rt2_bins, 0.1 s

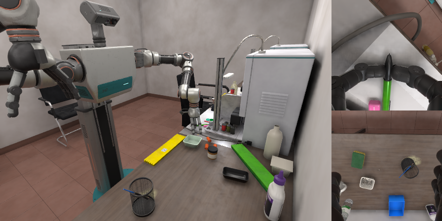R 345 -453 409, 0 0 -100, 0 100 0, 126, tips 0 -75 145, 23 74 147, 0 74 147, -23 74 147. L 473 304 -1, 1 -1 -100, -56 83 -1, 5, tips 0 14 128, 23 -99 132, 0 -8 129, -23 -101 130. Base. Camera 848 -655 538, -49 79 -37, 86 51 -5

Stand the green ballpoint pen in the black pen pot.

0 128 128 128 128 128 128 0 128 128 128 128 128 128 128 128 128 128 128 128 127 128 131 126 126 127 255 128 128 128 128 128 128 128 128 128 128 129 129 128 128 128
